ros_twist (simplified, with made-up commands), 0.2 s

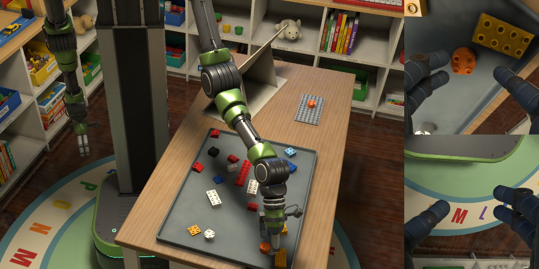R -78 -253 541, 38 8 -92, 90 19 38, 45, tips 0 -32 145, 12 30 147, -12 30 147. L 666 428 840, 0 0 -100, 100 8 0, 46, tips 0 32 146, 12 -31 147, -12 -31 147. Base. Camera 1506 174 1989, -76 5 -65, 5 100 1

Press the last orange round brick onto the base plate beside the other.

right_twist: {linear: {x: 0.000, y: 0.000, z: 0.000}, angular: {x: 0.00, y: 0.00, z: 0.00}}
right_gripper: {position: 0.045}
right_thumb: {thumb_x: 0.000, thumb_y: 0.000, thumb_z: 0.000}
right_index: {index_x: 0.000, index_y: 0.000, index_z: 0.000}
right_middle: {middle_x: 0.000, middle_y: 0.000, middle_z: 0.000}
left_twist: {linear: {x: 0.000, y: 0.000, z: 0.000}, angular: {x: 0.00, y: 0.00, z: 0.00}}
left_gripper: {position: 0.046}
left_thumb: {thumb_x: 0.000, thumb_y: 0.000, thumb_z: 0.000}
left_index: {index_x: 0.000, index_y: 0.000, index_z: 0.000}
left_middle: {middle_x: 0.000, middle_y: 0.000, middle_z: 0.000}
cmd_vel: {linear: {x: 0.000, y: 0.000}, angular: {z: 0.00}}
